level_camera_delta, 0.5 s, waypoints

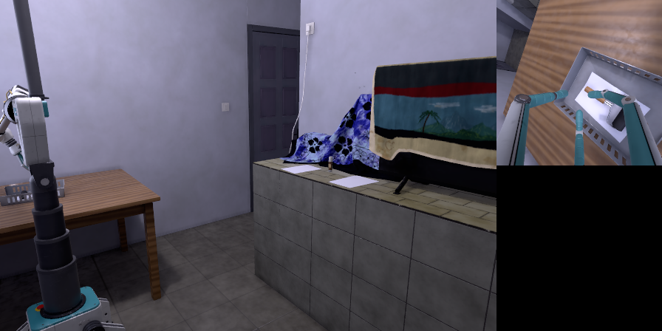R -1394 475 2075, 47 85 23, -76 52 -38, 45, tips 0 -33 200, 23 14 200, -23 14 200. Base. Camera 1403, 0 22 97, 100 2 0

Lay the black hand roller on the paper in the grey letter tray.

R499657501500500500499t500500500i499500499m500500500 B500500500
